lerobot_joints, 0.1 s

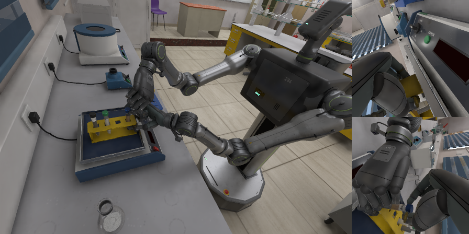R joints 66 10 74 44 -89 -78, 850 -50 215, 67 3 -74, -9 100 -4, 9, tips 17 36 148, 18 73 149, 8 53 74, -12 51 67, -26 50 60. L joints 47 -9 84 28 -56 -104, 852 -54 132, 96 -7 -28, 8 100 0, 15, tips 19 -34 146, 19 -79 148, 7 -54 74, -12 -51 66, -26 -50 60. Torso joints 647. Camera 913 439 623, -36 -66 -66, -92 37 14
{"right_j1.pos": 66.5, "right_j2.pos": 9.8, "right_j3.pos": 74.3, "right_j4.pos": 44.0, "right_j5.pos": -88.9, "right_j6.pos": -78.1, "right_grip.pos": 8, "right_thumb_x.pos": 16.6, "right_thumb_y.pos": 36.2, "right_thumb_z.pos": 147.6, "right_index_x.pos": 18.4, "right_index_y.pos": 73.4, "right_index_z.pos": 149.1, "right_middle_x.pos": 8.0, "right_middle_y.pos": 53.3, "right_middle_z.pos": 74.1, "right_ring_x.pos": -11.8, "right_ring_y.pos": 50.9, "right_ring_z.pos": 66.6, "right_little_x.pos": -26.1, "right_little_y.pos": 49.7, "right_little_z.pos": 60.4, "left_j1.pos": 46.7, "left_j2.pos": -8.5, "left_j3.pos": 84.1, "left_j4.pos": 28.4, "left_j5.pos": -55.8, "left_j6.pos": -104.0, "left_grip.pos": 13, "left_thumb_x.pos": 19.3, "left_thumb_y.pos": -33.6, "left_thumb_z.pos": 145.8, "left_index_x.pos": 19.3, "left_index_y.pos": -78.9, "left_index_z.pos": 147.8, "left_middle_x.pos": 7.4, "left_middle_y.pos": -54.0, "left_middle_z.pos": 74.2, "left_ring_x.pos": -11.9, "left_ring_y.pos": -51.4, "left_ring_z.pos": 66.3, "left_little_x.pos": -26.2, "left_little_y.pos": -49.8, "left_little_z.pos": 60.3, "t1.pos": 646.6}

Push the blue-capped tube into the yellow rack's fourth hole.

{"right_j1.pos": 67.3, "right_j2.pos": 10.0, "right_j3.pos": 74.8, "right_j4.pos": 44.2, "right_j5.pos": -89.7, "right_j6.pos": -77.3, "right_grip.pos": 11, "right_thumb_x.pos": 16.6, "right_thumb_y.pos": 33.2, "right_thumb_z.pos": 147.6, "right_index_x.pos": 17.4, "right_index_y.pos": 76.4, "right_index_z.pos": 149.1, "right_middle_x.pos": 7.9, "right_middle_y.pos": 53.4, "right_middle_z.pos": 74.6, "right_ring_x.pos": -11.9, "right_ring_y.pos": 51.2, "right_ring_z.pos": 66.5, "right_little_x.pos": -25.4, "right_little_y.pos": 49.3, "right_little_z.pos": 60.6, "left_j1.pos": 46.7, "left_j2.pos": -8.5, "left_j3.pos": 84.1, "left_j4.pos": 28.4, "left_j5.pos": -55.8, "left_j6.pos": -104.0, "left_grip.pos": 15, "left_thumb_x.pos": 19.3, "left_thumb_y.pos": -31.6, "left_thumb_z.pos": 145.8, "left_index_x.pos": 19.3, "left_index_y.pos": -79.9, "left_index_z.pos": 147.8, "left_middle_x.pos": 7.4, "left_middle_y.pos": -53.5, "left_middle_z.pos": 74.9, "left_ring_x.pos": -12.1, "left_ring_y.pos": -51.7, "left_ring_z.pos": 65.9, "left_little_x.pos": -25.3, "left_little_y.pos": -49.0, "left_little_z.pos": 60.9, "t1.pos": 646.8}
